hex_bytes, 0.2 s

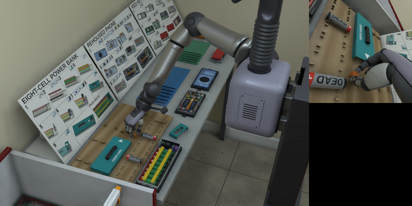R -92 1047 1158, 0 100 0, -81 0 -58, 2, tips 13 29 104, 13 50 105, 6 36 61, -8 34 54. Base. Camera 1065, -1 61 79, 100 1 0

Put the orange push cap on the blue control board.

8127F677A800800800FFF80181B7FB8008008008008027ED8008007EF800800800
